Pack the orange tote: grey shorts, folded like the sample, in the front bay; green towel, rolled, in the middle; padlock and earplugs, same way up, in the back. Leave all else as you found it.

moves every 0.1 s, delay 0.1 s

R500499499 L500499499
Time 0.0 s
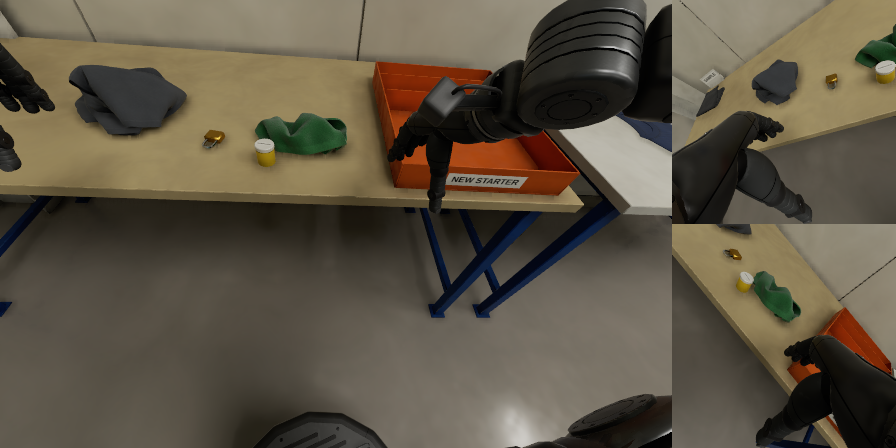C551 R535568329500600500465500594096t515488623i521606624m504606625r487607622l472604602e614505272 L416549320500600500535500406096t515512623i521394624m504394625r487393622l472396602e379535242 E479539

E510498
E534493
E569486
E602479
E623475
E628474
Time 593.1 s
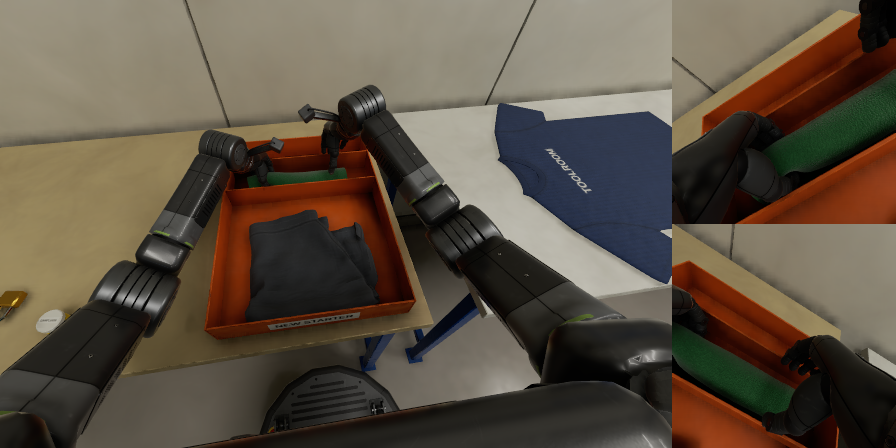C554 R496622391483598492482505598068t515505624i521588625m504589625r487588622l473589609e554596310 L455639385518598496508495400034t515475624i521424625m504428625r488422622l473421610e425602288 E492552

L500499499t500499500i500504500r500506500l500504500
L500499500t501495499i500502500m500503500r500507500l500507500
Lt502483495i500509498m500506498r500508500l500509500
L500499501t502475492i500513496m500508497
Lt501483495i500510498m500506498r500504500l500505500
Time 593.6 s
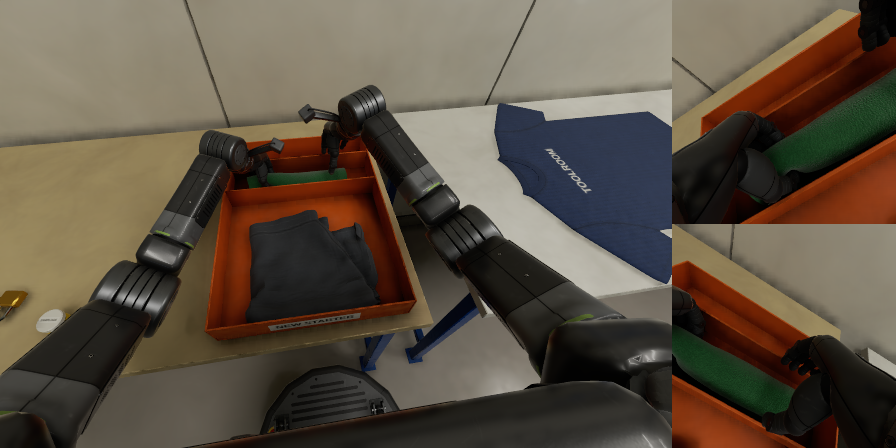C554 R496622391483598492482505598068t515505624i521588625m504589625r487588622l473589609e554596310 L455639385518598496508495400024t516471623i521432625m504433625r488434622l472431609e425602288 E492552

L500498501t500495499i500504500m500503500
Lt500500501i500502501r500503500l500503500
Lt500501501i500501500r500503500l500503500
Lt500502501m500502500r500504500l500503500
Lt499501501i500501500l500503500
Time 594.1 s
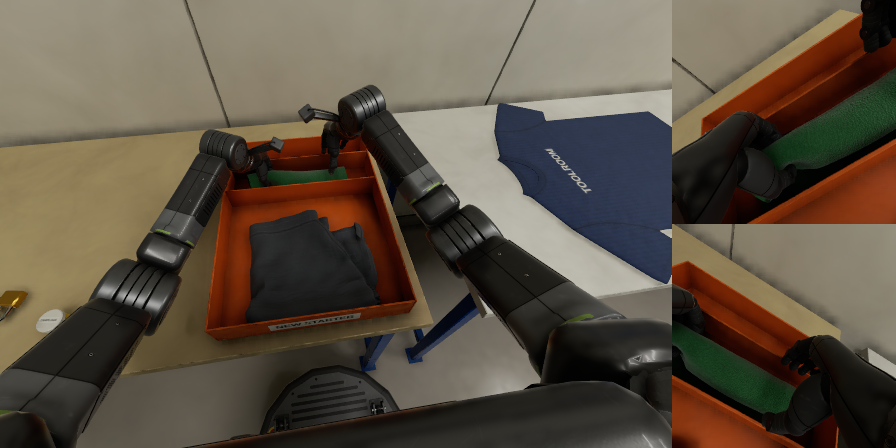C554 R496622391483598492482505598068t515505624i521588625m504589625r487588622l473589609e554596310 L455639386518598496508495400014t516466623i521436625m504437624r487438622l472437609e425601288 E492552

Lt499502500
Lt499502500m500501500
Lr500501499
hold
Li500499500
hold
L500498500t500500501
L500496500
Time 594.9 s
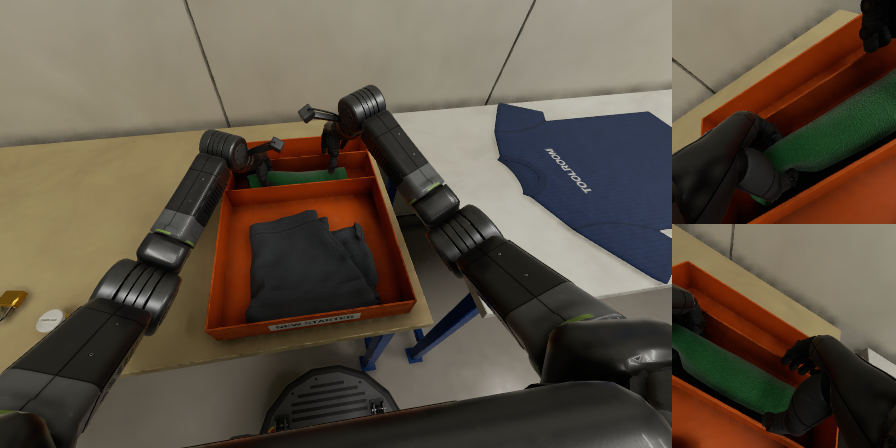C554 R496622391483598492482505598068t515505624i521588625m504589625r487588622l473589609e554596310 L455639386518598496508495400019t515470624i521435625m504438625r487442621l472440609e425601288 E492552

L501494499e497496502
L501493499i500501500
L500493499r500501500l500501500
L500492499m500501500
L500492499
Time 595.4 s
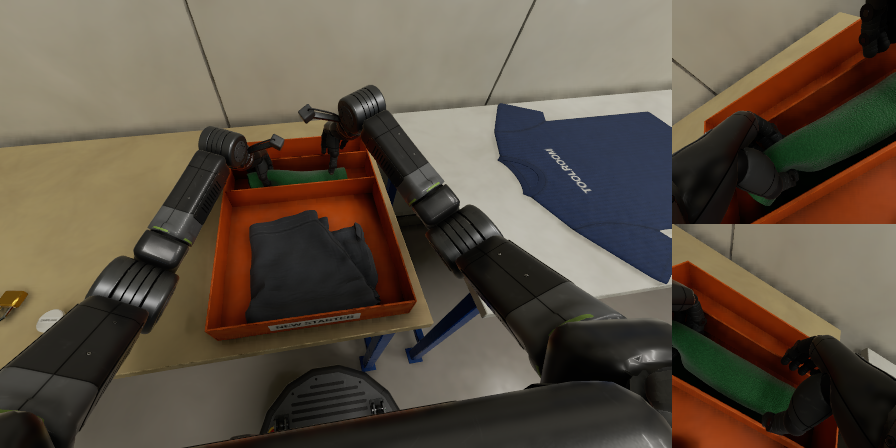C554 R496622391483598492482505598068t515505624i521588625m504589625r487588622l473589609e554596310 L455637386518598496508495400019t515471625i521435625m504438625r487442621l472440609e424600289 E492552

L500492500
L499493500
L500493501i500501500
L500494501
L500494501m500501500
